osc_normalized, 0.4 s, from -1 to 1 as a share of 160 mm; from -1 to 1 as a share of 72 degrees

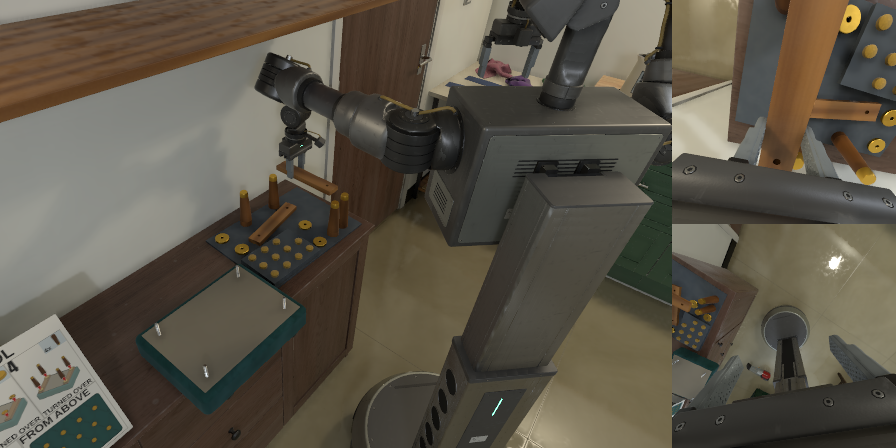R 381 -70 581, 0 0 -100, 0 -100 0, 110. L 578 441 168, 0 0 -100, -71 70 0, 43. Base. Camera -652 525 970, 76 -14 -64, -14 -99 6

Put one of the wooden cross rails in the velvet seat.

[0.000, 0.000, 0.000, 0.000, 0.000, 0.000, -1.00, -0.491, 0.279, 0.011, 0.005, 0.003, -0.001, 0.39, 0.000, 0.000, 0.000]
